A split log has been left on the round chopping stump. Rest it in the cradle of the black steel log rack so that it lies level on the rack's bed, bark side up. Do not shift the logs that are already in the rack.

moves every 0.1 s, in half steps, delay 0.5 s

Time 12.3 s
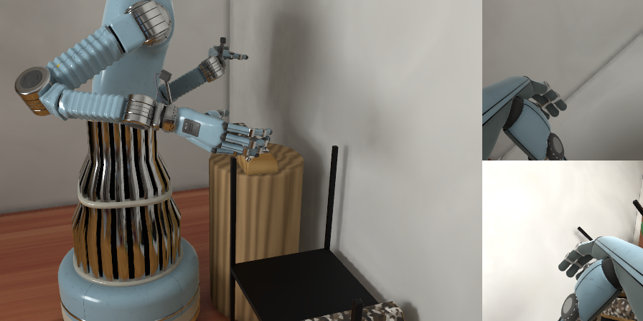C522 R502605560565512575573519434108t516523626i525655627m507655627r489656622l472656603e376592582 L494603755584507553553500415108t516477626i525345627m507345627r489344622l472344603e416635721

hold
Re499492494
Re496478484
R500500502e491470482
R507508513492498500500e500482484
R518516529479496499500e505494486 L500498502
R525520543470496497500e512506489 L501498504
R528522553468494498500e514506484 L501498504498500500500
R528524553466492496500e516498473 L501496504
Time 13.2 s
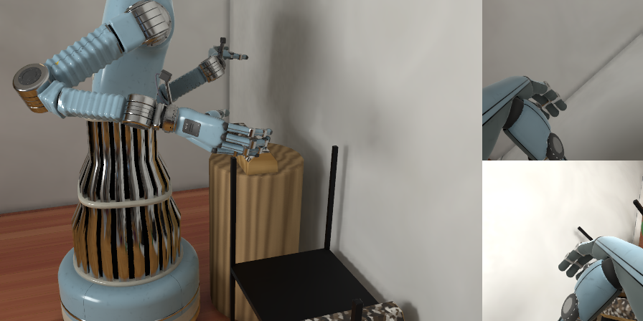C522 R502605560565512575573519434108t516523626i525655627m507655627r489656622l472656603e376590581 L494603755584507553553500415108t516477626i525345627m507345627r489344622l472344603e416635721

R526526553466490494500e524476448 L501494504
R524528554467488494500e533464434 L500494506
R522530554468488496500e538478439 L501496506498500500500e502500501
R522528554467488494500 L501494506
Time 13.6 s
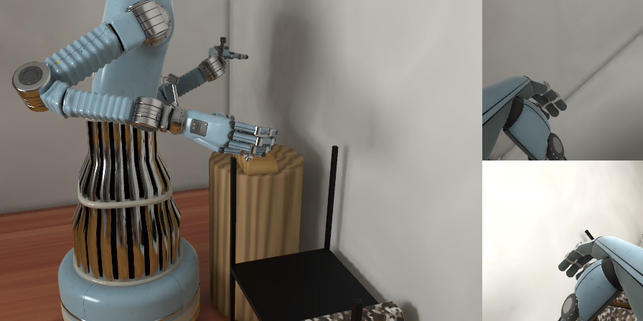C522 R506609567563524574575507434108t516523626i525655627m507655627r489656622l472656603e376589578 L494602755584507553553500415108t516477626i525345627m507345627r489344622l472344603e416635721

R520528553467488494500 L500494506498500500500
R520528555467486494500 L502496508
R519528557467484494500 L502492510498500500500
R517526560469484493500 L502490510498500500500
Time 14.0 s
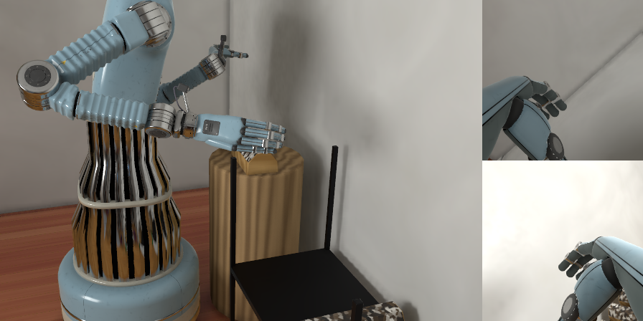C522 R511616579559540570580486441108t516523626i525655627m507655627r489656622l472656603e382585568 L494602757584508553553499415108t516477626i525345627m507345627r489344622l472344603e417636722

R517526560469484493500 L502492510496500501500
R518524563468484496500e536528489 L502492510
R517522568468484498500 L502492510498500500500
R518520572468486498500 L502490510498500500500
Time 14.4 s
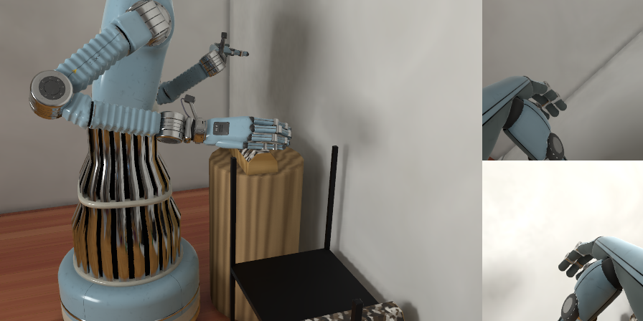C522 R516623591555554563583468455108t516523626i525655627m507655627r489656622l472656603e389589562 L494600758585509553553498415108t516477626i525345627m507345627r489344622l472344603e418635722

R517518576467488498500 L502490510496500501500
R516516579466488503500 L501490512496500501500
R514516579464488503500 L501490512
R512514580464490503500 L503490512498500500500
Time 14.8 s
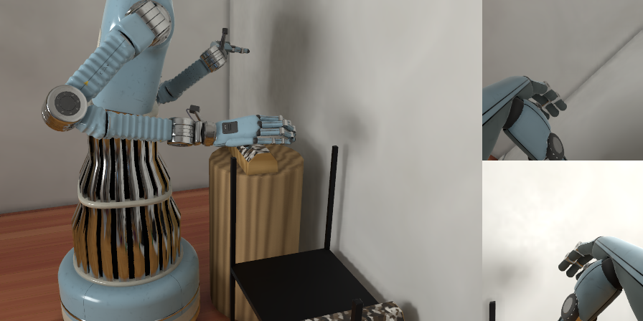C522 R519629605551566555586455474108t516523626i525655627m507655627r489656622l472656603e396597561 L495598760584511552553497415108t516477626i525345627m507345627r489344622l472344603e420635722

R508512579464492505500 L503490512496500501500e509500494
R504510580464494505500 L502490510e508500490
R500510581464494505500 L501490510498500500500e510500498
R496510582464494505500 L503490512496500501500
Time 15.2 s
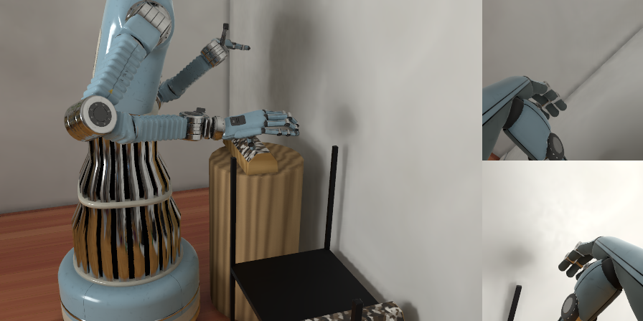C522 R523634622547578541587451494108t516523626i525655627m507655627r489656622l472656603e413601554 L496596763585513552553495415108t516477626i525345627m507345627r489344622l472344603e422635723

R493510578464496505500 L503490512
R489512577464498505500e542566591 L501490510498500500500
R485512580465498507500e532562601 L501490510496502501500
R481512579465498507500 L503490512
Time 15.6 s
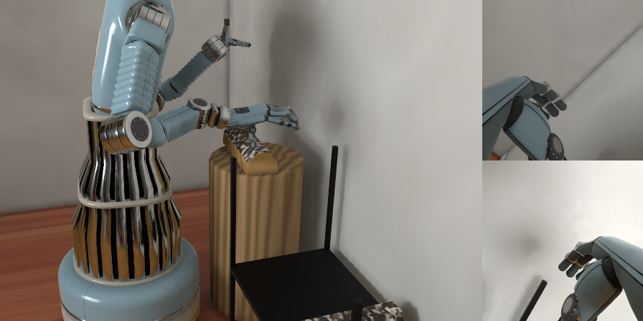C522 R524637638543588520588454512108t516523626i525655627m507655627r489656622l472656603e433610556 L496594765585514552553493415108t516477626i525345627m507345627r489344622l472344603e424635722

R475512579465500507500e532540609 L503490512498500500500
R471512580465502507500e531532612 L501490510498500500500
R470514578467502506500 L501490510496500501500
R470512569468502506500 L502492510
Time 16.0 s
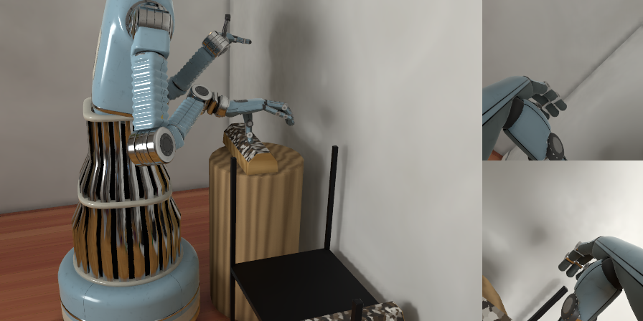C522 R521641655540592496589463525108t516523626i525655627m507655627r489656622l472656603e444625573 L497592768585516551552491415108t516477626i525345627m507345627r489344622l472344603e427635723

R470510561472502505500 L502492508498500500500
R474508550480502503500 L501494506
R480504536486500502500 L501496504
R490500519492500502500
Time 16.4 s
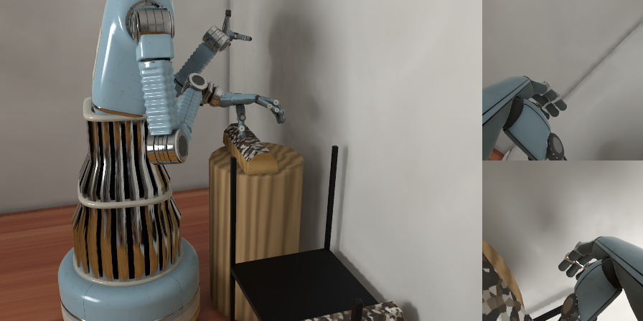C522 R515643672535589470591475533108t516523626i525655627m507655627r489656622l472656603e451634598 L497590770585518550552490415108t516477626i525345627m507345627r489344622l472344603e430634724

hold
R498500500
hold
R500502500
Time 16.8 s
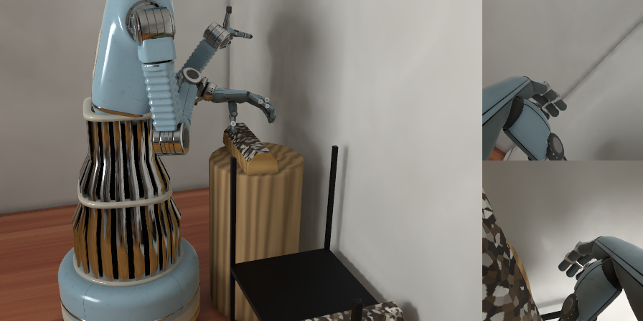C522 R509645684533582453592484535108t516523626i525655627m507655627r489656622l472656603e451636618 L498589772585519550552489415108t516477626i525345627m507345627r489344622l472344603e432633725

R500520500
R500542498502498501500
R500558498505498503500
R500566498507498502500
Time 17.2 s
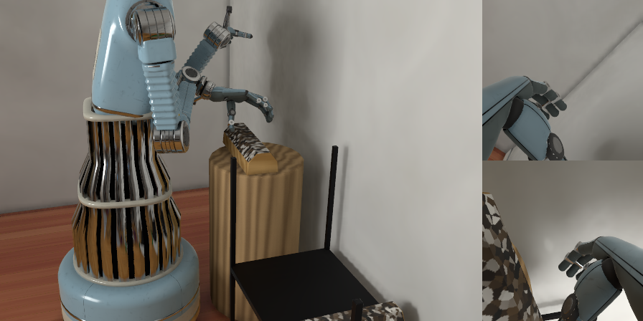C522 R508645685532581451592485535108t516523626i525655627m507655627r489656622l472656603e451636622 L498589772585519550552489415108t516477626i525345627m507345627r489344622l472344603e433633725

R500564498507498502500
R500554498t500503500i500497500m500497500r500497500l500499501
R500540500504500501500t500502501i500498501m500499501e504500491
R498530500t500502500i500498500m500498500r500498500
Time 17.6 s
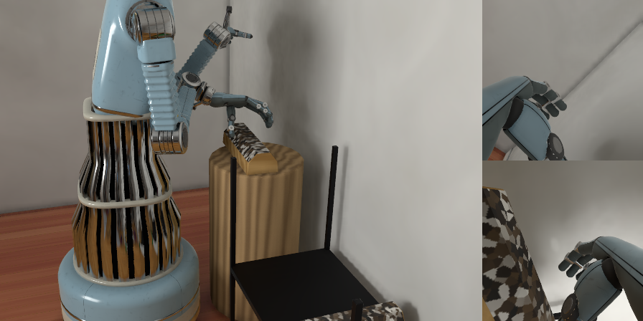C522 R508652685532582452592485536108t516523626i525655627m507655627r489656622l472656603e450636620 L498589772585519550552489415108t516477626i525345627m507345627r489344622l472344603e433633725

R500518498t500502500i500498500
Rt500506501i500496501m500497500
Rt500500499i500501500m500500499
Rt500499500i500497500m500497500r500496500l500498502
